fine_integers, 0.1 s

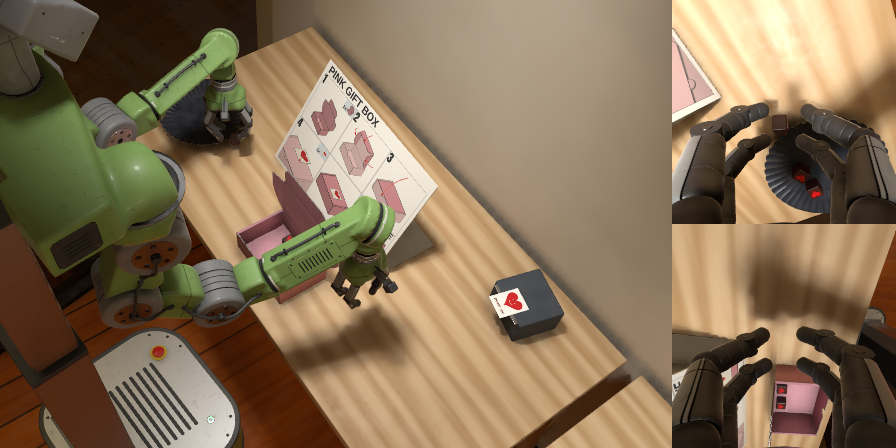R 437 -326 146, 0 0 -100, -100 0 0, 26, tips 18 -21 147, 18 21 147, -18 21 147, -18 -21 147. L 509 222 90, -2 -8 -100, -79 62 -4, 30, tips 18 23 146, 18 -23 147, -18 -21 146, -18 21 146. Base. Camera -162 -839 1547, 40 39 -83, 76 -65 5
43709,-32586,14605,-22236,22135,2,2589,1842,-2139,14659,1842,2050,14675,-1842,2104,14670,-1842,-2105,14672,50941,22154,8958,13471,-27808,978,3015,1843,2326,14634,1842,-2289,14652,-1842,-2140,14637,-1842,2131,14617,0,0,0

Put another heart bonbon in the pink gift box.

43687,-32579,14616,-22237,22137,-3,2574,1842,-2148,14660,1842,2077,14683,-1842,2128,14678,-1842,-2129,14679,52905,25668,8833,18314,-24875,1124,3021,1844,2333,14632,1842,-2274,14648,-1842,-2242,14639,-1842,2245,14616,6,9,2
